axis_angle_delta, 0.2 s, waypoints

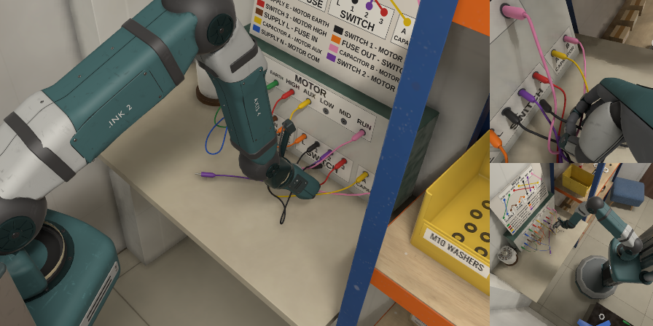R 580 -287 873, 77 23 -60, -15 -85 -51, 0, tips 18 40 105, 20 50 107, 7 44 68. Base. Camera -256 -394 1717, 69 19 -70, 28 -96 1

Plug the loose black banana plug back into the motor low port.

position: -0.1 0.1 0.5; thumb: 0.1 1.1 -0.6; index: 0.2 -1.1 -0.7; middle: 0.0 0.0 -0.2
base: 0.0 0.0 0.0
